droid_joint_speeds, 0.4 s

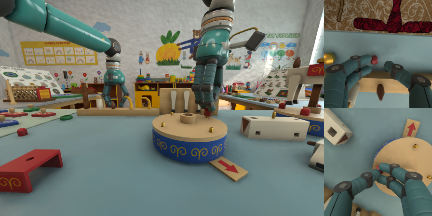R joints 141 58 -97 113 109 -75 -59, 454 -70 81, 0 1 -100, -76 65 1, 0, tips 0 -4 141, 12 10 146, -12 3 143. L joints 125 60 -95 61 -74 82 -59, 668 272 37, 0 0 -100, 8 -100 0, 23, tips 0 21 145, 12 -20 146, -12 -19 146. Torso joints 298. Base. Head 6 12. Camera 178 10 127, 97 11 -21, 11 -99 0

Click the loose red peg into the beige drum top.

[-0.05, -0.04, -0.09, 0.01, -0.08, 0.11, 0.02, 1.00, 0.000, -0.010, 0.007, 0.000, 0.009, 0.005, 0.000, 0.009, 0.006, 0.00, -0.01, 0.00, -0.01, 0.00, 0.00, -0.01, 0.82, 0.000, 0.000, 0.000, 0.000, 0.000, 0.000, 0.000, 0.000, 0.000, -0.001, 0.000, 0.000, 0.000, 0.00, 0.00]
